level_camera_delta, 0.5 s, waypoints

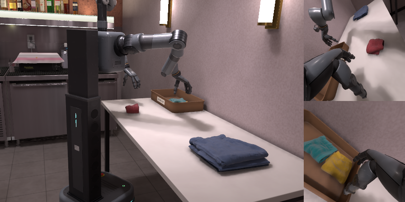R 230 422 1926, -1 100 -1, 91 1 41, 86, tips 16 -4 124, 28 98 125, 6 97 125, -17 97 121. L -149 414 2044, -1 100 1, -82 -1 57, 96, tips 17 13 122, 29 -106 123, 6 -107 125, -18 -107 121. Base. Camera 1367, 1 25 97, 100 -4 0

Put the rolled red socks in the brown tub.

R500500500t500500500i500500500m500500500r500500500 L524545360501567502500t500500501i500500500m500500500r500501500 B500500500
